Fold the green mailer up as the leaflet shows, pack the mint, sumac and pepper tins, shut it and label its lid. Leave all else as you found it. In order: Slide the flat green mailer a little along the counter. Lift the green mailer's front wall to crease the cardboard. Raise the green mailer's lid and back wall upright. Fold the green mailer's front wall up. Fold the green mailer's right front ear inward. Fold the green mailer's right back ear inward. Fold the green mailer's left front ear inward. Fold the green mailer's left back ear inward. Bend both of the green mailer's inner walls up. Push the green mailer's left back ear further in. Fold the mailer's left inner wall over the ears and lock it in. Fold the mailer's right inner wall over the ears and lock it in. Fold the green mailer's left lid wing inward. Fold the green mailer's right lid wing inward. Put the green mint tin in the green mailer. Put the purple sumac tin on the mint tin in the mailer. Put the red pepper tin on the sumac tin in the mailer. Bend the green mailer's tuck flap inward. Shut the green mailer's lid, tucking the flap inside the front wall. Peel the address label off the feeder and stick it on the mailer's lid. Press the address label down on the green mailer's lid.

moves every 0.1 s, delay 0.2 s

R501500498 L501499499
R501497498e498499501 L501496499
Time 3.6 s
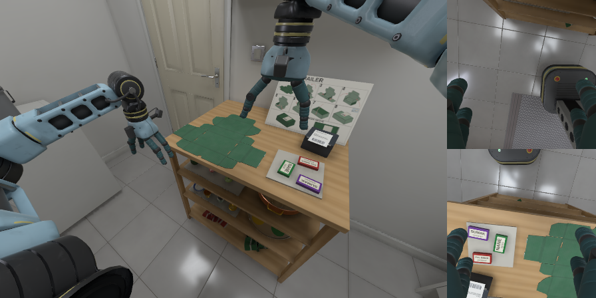C539 R531539330500600500409500541112t519434631i519566631m481566631r481434631e554512262 L440585351500600500591500459112t519566631i519434631m481434631r481566631e392548295 E523539

R501490498e499492501 L501489498e500490500
R501481498e499483501 L500481498e500481500
R501474497e499476501 L500474498e500475500
R501473497e499474501 L500473498e500473500
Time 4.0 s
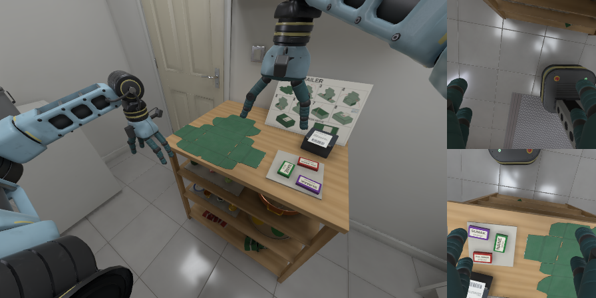C539 R531539330500600500409500541112t519434631i519566631m481566631r481434631e553513262 L440585351500600500591500459112t519566631i519434631m481434631r481566631e392549295 E523539

R501478497e499479501 L501477499e500477501
R501486498e499488501 L501485499e501485501
hold
hold
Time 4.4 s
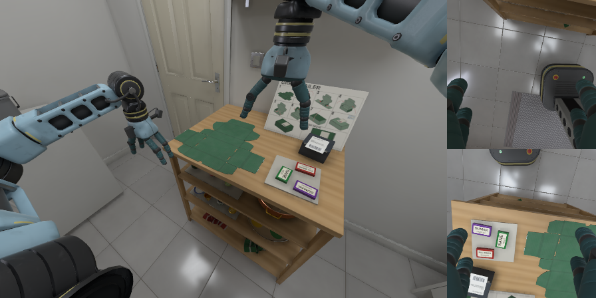C539 R531539330500600500409500541112t519434631i519566631m481566631r481434631e554513262 L440585351500600500591500459112t519566631i519434631m481434631r481566631e392549295 E523539

hold
hold
hold
Re503506505
R500500498e506509507
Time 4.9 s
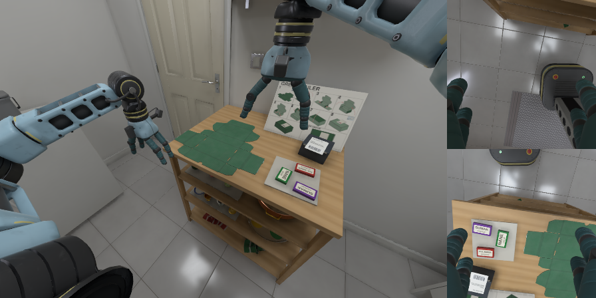C539 R531539330500600500409500541112t519434631i519566631m481566631r481434631e554512262 L440585351500600500591500459112t519566631i519434631m481434631r481566631e392548295 E523539

Re506512509
Re506512509
Re505512508
hold
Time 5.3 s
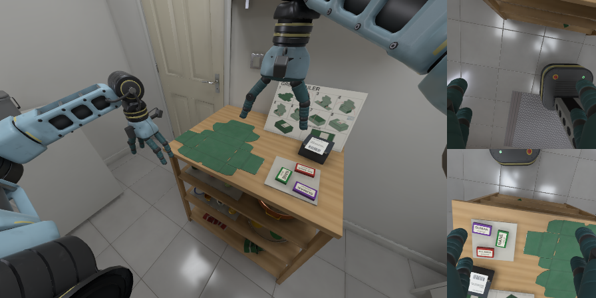C539 R531540330500600499409500541112t519434631i519566631m481566631r481434631e555514263 L440585351500600500591500459112t519566631i519434631m481434631r481566631e392548295 E523539

hold
hold
hold
hold
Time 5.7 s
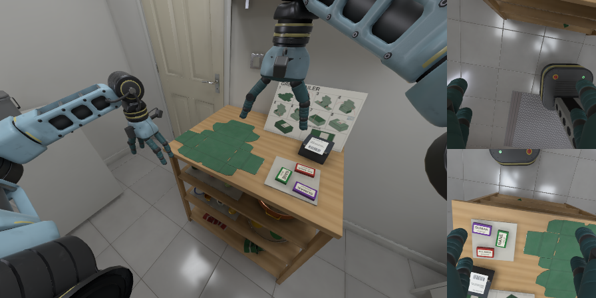C539 R531540330500600499409500541112t519434631i519566631m481566631r481434631e557517265 L440585351500600500591500459112t519566631i519434631m481434631r481566631e392548295 E523539

hold
B501503499
B504509498
B507516497
B510523495
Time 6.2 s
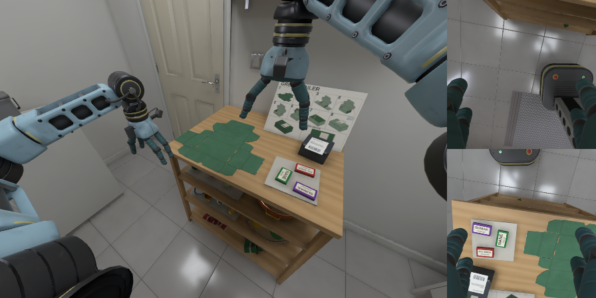C539 R531540330500600500409500541112t519434631i519566631m481566631r481434631e557517266 L440585351500600500591500459112t519566631i519434631m481434631r481566631e391548295 E523539

B512529493
B515536492
B518541491
B520546489
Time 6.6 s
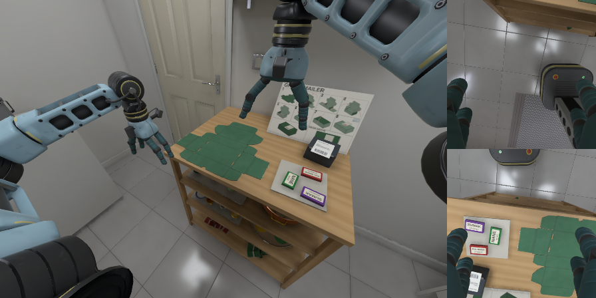C539 R531540330500600499409500541112t519434631i519566631m481566631r481434631e558517264 L440585352500600500591500459112t519566631i519434631m481434631r481566631e393548293 E523539

B522550488
L500500499 B523554488
B524556488
B525558487
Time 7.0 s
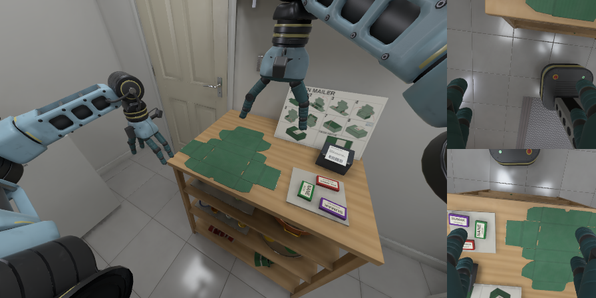C539 R531540330500600500409500541112t519434631i519566631m481566631r481434631e558517264 L440585352500600500591500459112t519566631i519434631m481434631r481566631e393548292 E523539

B526559486
B525558486
B525557487
B524555488
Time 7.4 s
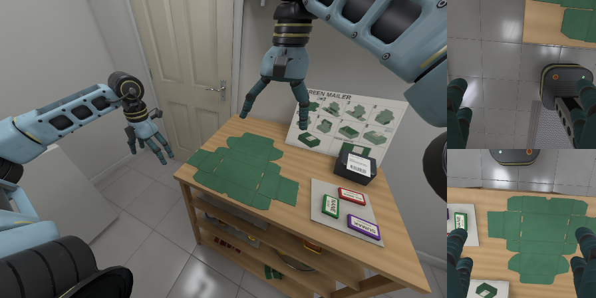C539 R531540330500600499409500541112t519434631i519566631m481566631r481434631e559517263 L440585351500600500591500459112t519566631i519434631m481434631r481566631e394548292 E523539

B522552488
B521549489
R502499496 B519544490
B517539491
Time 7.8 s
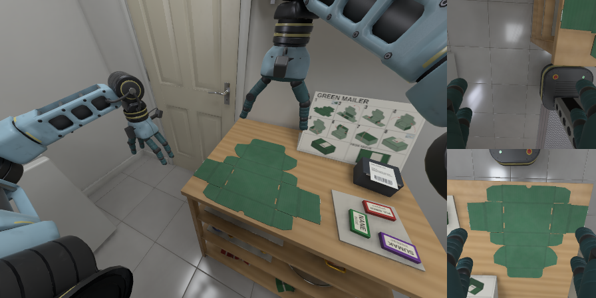C539 R531540330500600499409500541112t519434631i519566631m481566631r481434631e559517263 L440585351500600500591500459112t519566631i519434631m481434631r481566631e394548292 E523539

B514533492
B512527494
B509520496
B505513497
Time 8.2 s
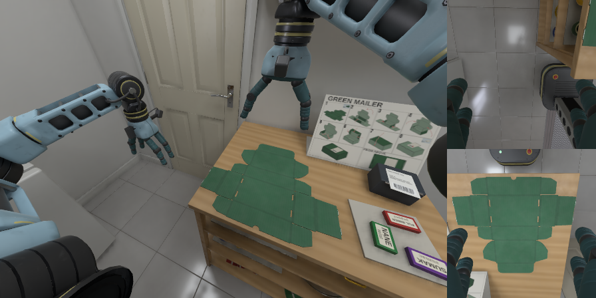C539 R531540330500600499409500541112t519434631i519566631m481566631r481434631e559516263 L440585351500600500591500459112t519566631i519434631m481434631r481566631e393548293 E523539

B502506498
hold
hold
hold
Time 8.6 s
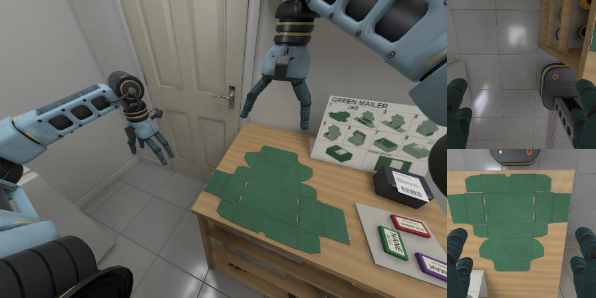C539 R531539330500600499409500541112t519434631i519566631m481566631r481434631e558516264 L441585351500600500591500459112t519566631i519434631m481434631r481566631e392548294 E523539

hold
hold
hold
hold
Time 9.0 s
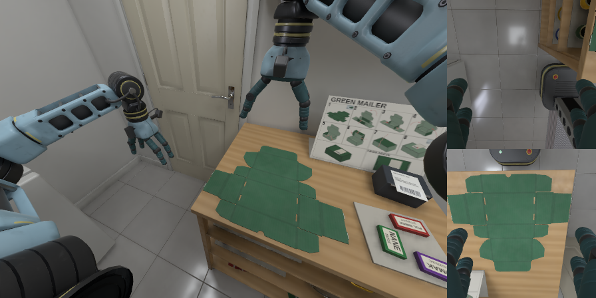C539 R531540330500600499409500541112t519434631i519566631m481566631r481434631e557517265 L440585351500600500591500459112t519566631i519434631m481434631r481566631e392548295 E523539

E499500
E486505
E460514
E432524
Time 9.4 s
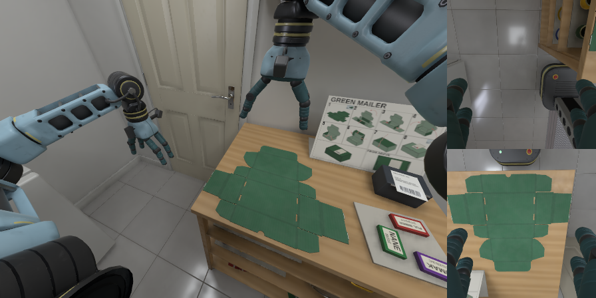C539 R531540330500600499409500540112t519434631i519566631m481566631r481434631e557517266 L440585351500600500592500460112t519566631i519434631m481434631r481566631e391548294 E523539

E418529
E425526
E451517
hold
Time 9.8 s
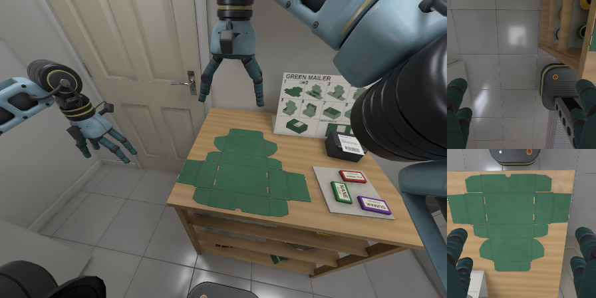C545 R502538336500600499401500514112t519434631i519566631m481566631r481434631e545515280 L409583331500600500599500486112t519566631i519434631m481434631r481566631e378546264 E507545

hold
hold
hold
hold
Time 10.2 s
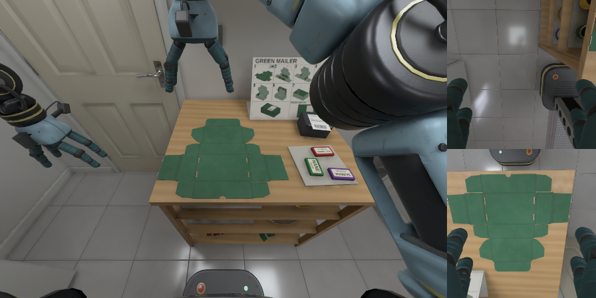C547 R489537336500600499400500502112t519434631i519566631m481566631r481434631e538514286 L397582320500600500600500498112t519566631i519434631m481434631r481566631e375545249 E500547

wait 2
R501502500501501501500
R501505505502502502500
R500510512504504503500
R499515521507506505500
R497520529510509508500e515513514
R496523537513511512500e522517518
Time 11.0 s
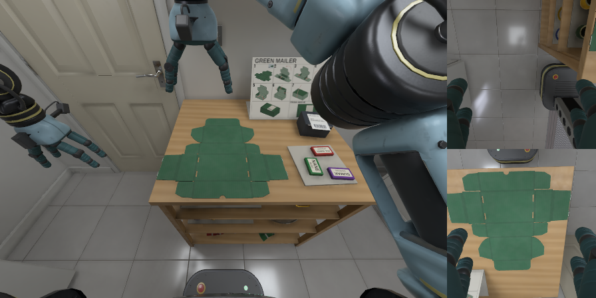C547 R489538337499600501400499504112t519434631i519566631m481566631r481434631e539514287 L397582320500600500600500498112t519566631i519434631m481434631r481566631e375545249 E500547

R494524543516513516500e528521521
R492523548519515521500e534525521
R490518551522515527500e539530523
R489509552524515533500e545536521
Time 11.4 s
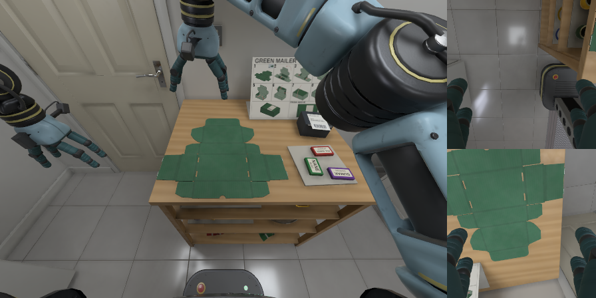C547 R487546349489598514402487515112t519434631i519566631m481566631r481434631e546519292 L397582320500600500600500498112t519566631i519434631m481434631r481566631e375545249 E500547

R490496551527515540500e550542519
R493481545529513547500e555549515
R500462535531510553500e559554509
R510442520534506558500e562557501
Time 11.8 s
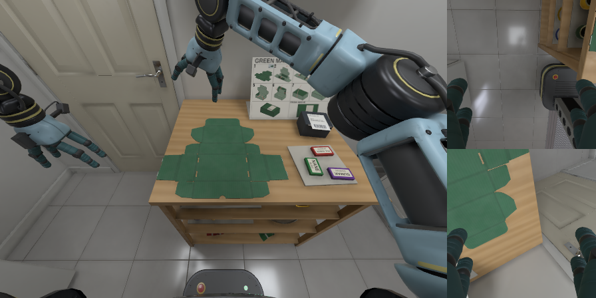C547 R483550367465584542415453523112t519434631i519566631m481566631r481434631e559529298 L397582320500600500600500498112t519566631i519434631m481434631r481566631e375545249 E500547

R523426503537502558500e562553493
R532423489540498551500e555545489
R532430478540494539500e544534486 Le500499501
R525445469539490526500e534525486
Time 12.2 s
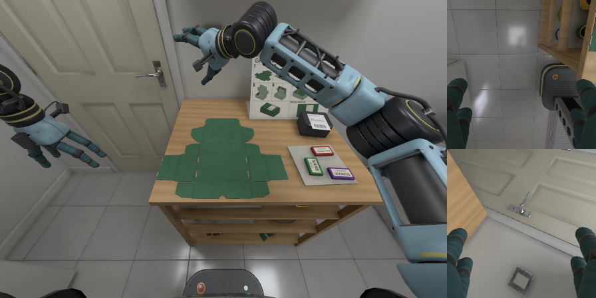C547 R484534378436532570459409504112t519434631i519566631m481566631r481434631e578545299 L397582320500600500600500498112t519566631i519434631m481434631r481566631e374545248 E500547

R516461460537486516500e526518488
R506480450534481506500e523515488
R498501442530477496500e523513486
R493524438525474486500e522512486 Le500499501
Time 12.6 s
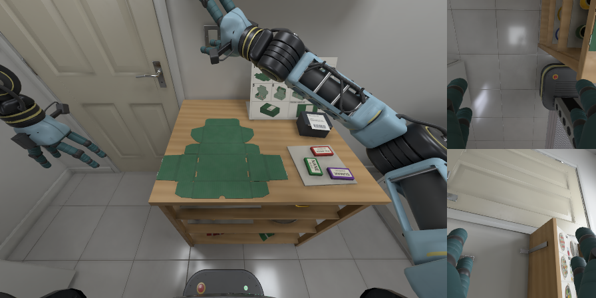C547 R492513370429477566494408461112t519434631i519566631m481566631r481434631e591554295 L397583320500600500600500498112t519566631i519434631m481434631r481566631e374546249 E500547

R492546438519474477500e522510485
R494568445513477468500e522510484
R500586456508482461500e521507484
R510599469503488455500e518508485
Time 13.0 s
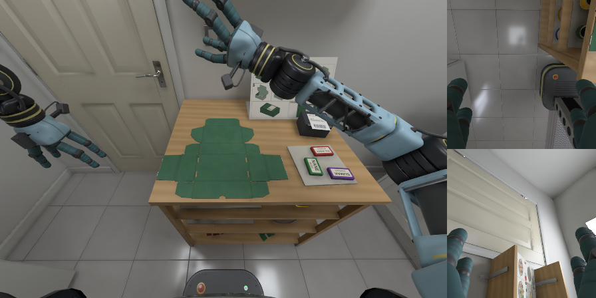C547 R490516351412469537500424435112t519434631i519566631m481566631r481434631e598558290 L397582320500600500600500498112t519566631i519434631m481434631r481566631e374546249 E500547

R523605482499496452500e518507484
R537604495496505451500e517506484
R550598507496513451500e515504485
R560589516496520454500e515501485
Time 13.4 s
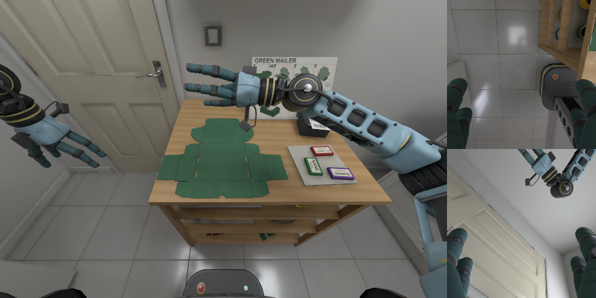C547 R491546338403510521478433429112t519434631i519566631m481566631r481434631e605561284 L397582320500600500600500498112t519566631i519434631m481434631r481566631e374546249 E500547

R569576522498526457500e513501486
R574562525500530462500e511501487
R576546526502532466500e509501489
R575532525505533471500e509500489
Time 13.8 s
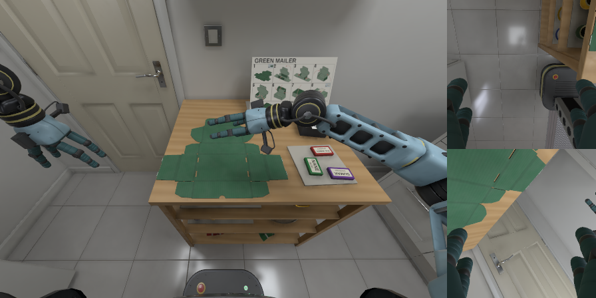C547 R508578341425556534437451440112t519434631i519566631m481566631r481434631e610562279 L397582320500600500600500498112t519566631i519434631m481434631r481566631e374546249 E500547

R572521522507533476500e507502490
R565512519508531480500e507501491
R558504515509528484500
R549499511509524487500
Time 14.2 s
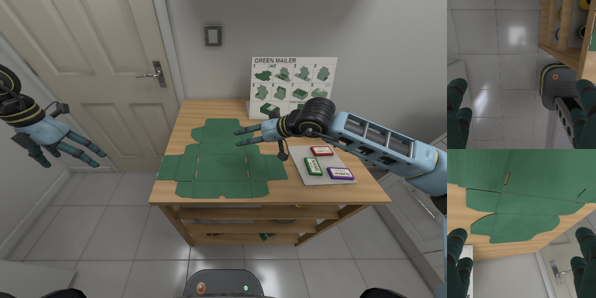C547 R533592350463574556408479467112t519434631i519566631m481566631r481434631e614562274 L397582320500600500600500498112t519566631i519434631m481434631r481566631e374546249 E500547

R540496508508519490500
R531496505507515493500
R521497503505510496500
R512498501503506498500
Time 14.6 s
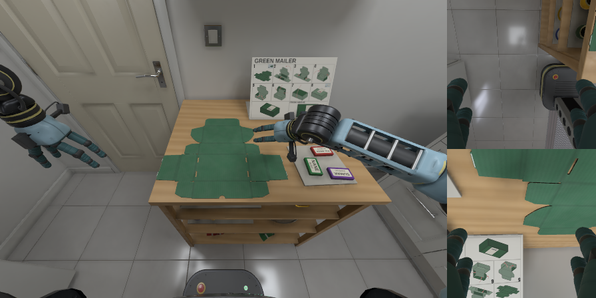C547 R550593354492573568400496493112t519434631i519566631m481566631r481434631e616562271 L397583320500600500600500498112t519566631i519434631m481434631r481566631e374546249 E500547

hold
hold
hold
hold
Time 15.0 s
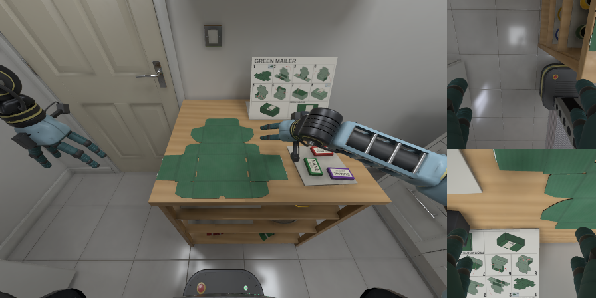C547 R556592355501570572400499501112t519434631i519566631m481566631r481434631e617562270 L397583320500600500600500498112t519566631i519434631m481434631r481566631e374546249 E500547

hold
R501499499
R501499498
hold
hold
R501499499
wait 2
R500517506t500508500i500492500m500492500r500508500 L516504510507500500500t500492500i500508500m500508500r500492500
R500534514501500499500t500512500i500488500m500488500r500512500 L532508521514500500500t500488500i500512500m500512500r500488500
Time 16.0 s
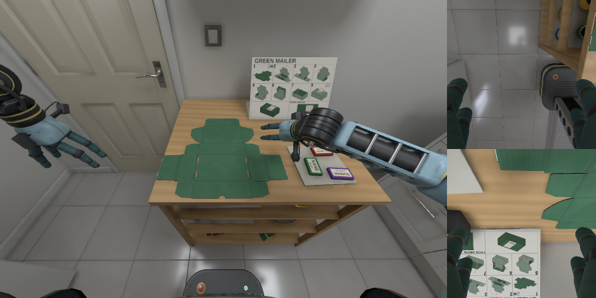C547 R556592355501570572400500502112t519434631i519566631m481566631r481434631e617562270 L397583320500600500600500498112t519566631i519434631m481434631r481566631e374546249 E500547

R500546524t500511500i500489500m500489500r500511500 L545511529519500500500t500489500i500512500m500512500r500488500
R501546529t500511500i500489500m500489500r500511500 L550511532522500500500t500489500i500511500m500511500r500489500
R501534522t500511500i500489500m500489500r500511500 L551512533523500500500t500489500i500511500m500511500r500489500
R501518512t500511500i500489500m500489500r500511500 L551512532523500499500t500489500i500511500m500511500r500489500
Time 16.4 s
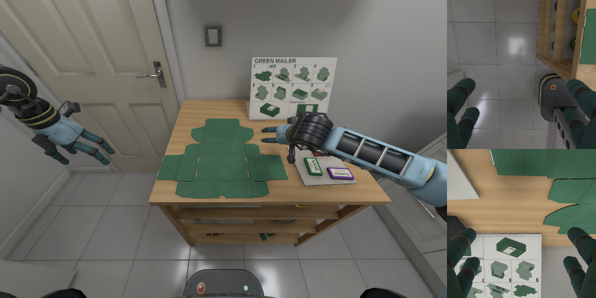C547 R556600359502569572400500502095t519445631i519556631m481556631r481444631e615566272 L404585326500599511600501498095t519555631i519444631m481444631r481556631e375545251 E500547

Rt500511500i500489500m500489500r500511500 L552512532523501499500t500489500i500511500m500511500r500489500e507488519
Rt500511500i500489500m500489500r500511500 L552512532523501499500t500489500i500511500m500511500r500489500e510486524
Rt500511500i500489500m500489500r500511500 L552512533523501499500t500489500i500511500m500511500r500489500e513486529
Rt500510500i500489500m500489500r500511500 L552513533523501499500t500490500i500511500m500511500r500489500e516487533
